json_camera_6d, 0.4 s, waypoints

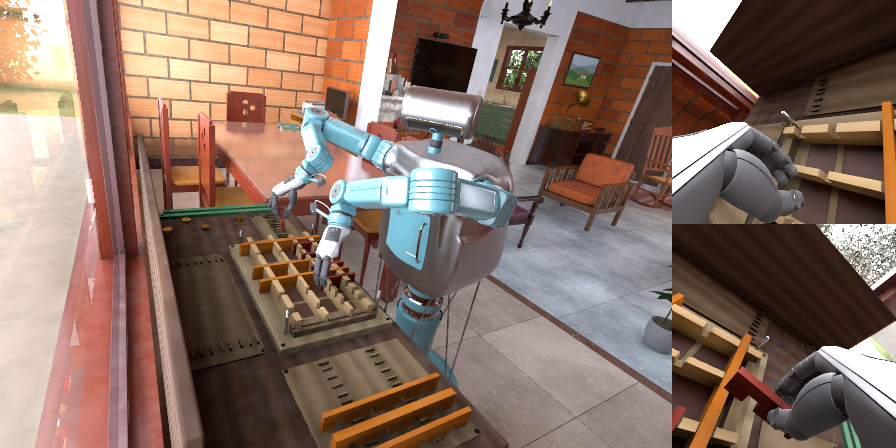R -176 -30 1223, -13 90 41, -98 -6 -18, 5, tips 15 38 124, 24 58 126, 7 58 125. L -32 139 946, -12 92 38, 21 -36 91, 16, tips 15 -31 124, 24 -62 125, 7 -62 125. Base. Camera 586, 13 -91 -40
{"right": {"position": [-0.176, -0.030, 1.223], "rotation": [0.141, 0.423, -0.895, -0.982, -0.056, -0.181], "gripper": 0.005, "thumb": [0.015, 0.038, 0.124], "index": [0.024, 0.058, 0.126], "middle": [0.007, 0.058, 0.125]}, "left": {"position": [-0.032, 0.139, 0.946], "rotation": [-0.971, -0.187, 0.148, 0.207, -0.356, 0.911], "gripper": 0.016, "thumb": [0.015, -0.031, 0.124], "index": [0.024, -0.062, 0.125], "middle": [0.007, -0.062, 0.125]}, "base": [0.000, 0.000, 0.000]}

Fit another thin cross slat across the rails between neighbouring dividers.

{"right": {"position": [-0.129, 0.011, 1.139], "rotation": [0.583, 0.400, -0.708, -0.802, 0.142, -0.580], "gripper": 0.000, "thumb": [0.017, 0.050, 0.121], "index": [0.023, 0.051, 0.124], "middle": [0.006, 0.053, 0.122]}, "left": {"position": [-0.001, 0.164, 0.889], "rotation": [-0.740, -0.343, 0.578, 0.662, -0.219, 0.717], "gripper": 0.016, "thumb": [0.015, -0.031, 0.124], "index": [0.024, -0.061, 0.125], "middle": [0.007, -0.062, 0.125]}, "base": [0.000, 0.000, 0.000]}
